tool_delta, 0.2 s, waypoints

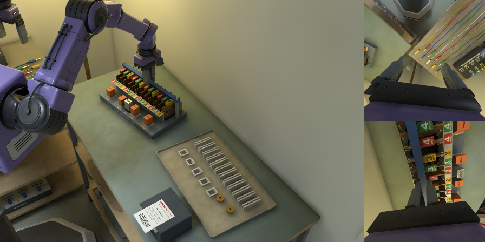R -125 896 1167, 0 100 0, -71 0 -70, 15. L -628 752 1237, 0 100 0, -92 0 40, 94. Base. Camera 1018, 0 69 72, 100 0 0

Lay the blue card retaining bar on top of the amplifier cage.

R500500500500500500515 L500500500 B500500500
